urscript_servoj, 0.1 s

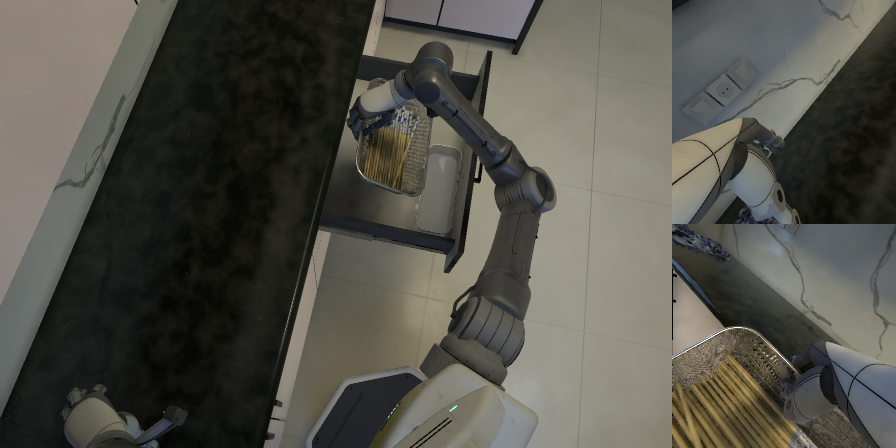R joints 6 67 26 103 96 -91 -27, 500 -563 914, 1 9 -100, 76 64 6, 0, tips 23 67 117, 25 79 137, 7 74 135, -12 69 132. L joints 90 74 -42 118 -93 101 -116, 482 196 1139, 0 0 -100, -100 0 0, 104, tips 9 10 133, 25 -112 135, 6 -113 135, -11 -113 131. Torso joints 603. Base. Camera 206 29 2004, 20 -30 -93, -83 -56 0
servoj([0.0984, 1.1632, 0.4579, 1.8007, 1.6704, -1.5858, -0.4669]) # right
rq_move(255) # right
set_thumb([0.023, 0.067, 0.117]) # right
set_index([0.025, 0.079, 0.137]) # right
set_middle([0.007, 0.074, 0.135]) # right
set_ring([-0.012, 0.069, 0.132]) # right
servoj([1.5745, 1.2899, -0.7273, 2.0664, -1.6148, 1.7679, -2.0244]) # left
rq_move(0) # left
set_thumb([0.009, 0.010, 0.133]) # left
set_index([0.025, -0.112, 0.135]) # left
set_middle([0.006, -0.113, 0.135]) # left
set_ring([-0.011, -0.113, 0.131]) # left
set_torso([0.603])
set_base([0.000, 0.000, 0.0000])

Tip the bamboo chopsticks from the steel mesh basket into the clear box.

servoj([0.0265, 1.0737, 0.4737, 1.8090, 1.6212, -1.5167, -0.5617]) # right
set_thumb([0.027, 0.083, 0.102]) # right
set_index([0.025, 0.063, 0.134]) # right
set_middle([0.007, 0.067, 0.133]) # right
set_ring([-0.012, 0.066, 0.131]) # right
servoj([1.5737, 1.2906, -0.7276, 2.0683, -1.6155, 1.7676, -2.0236]) # left
set_base([0.000, 0.000, -0.0001])
